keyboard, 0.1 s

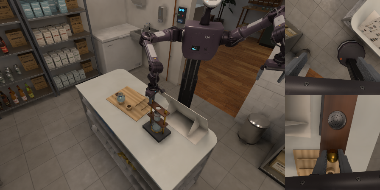R 69 802 877, -1 100 0, -61 -1 -79, 23. L 769 554 803, 0 100 0, -97 0 23, 110. Base. Camera 1087, 0 65 76, 100 0 0

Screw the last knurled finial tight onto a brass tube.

R> e11 x11
